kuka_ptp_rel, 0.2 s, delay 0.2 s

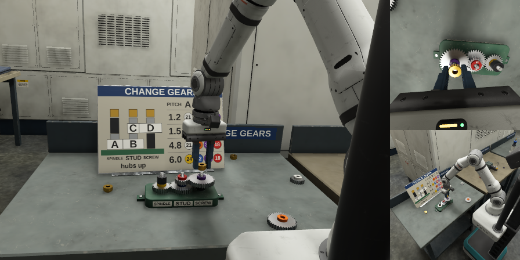R joints -23 32 112 1 37 -167, 511 194 965, -1 0 -100, -17 99 0, 26. Torso joints 572. Base. Camera -316 355 1306, 95 -16 -28, -15 -99 6

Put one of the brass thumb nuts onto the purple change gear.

PTP_REL {A1 0.01, A2 -0.04, A3 0.05, A4 0.00, A5 -0.02, A6 -0.01}
GRIP(17.2)
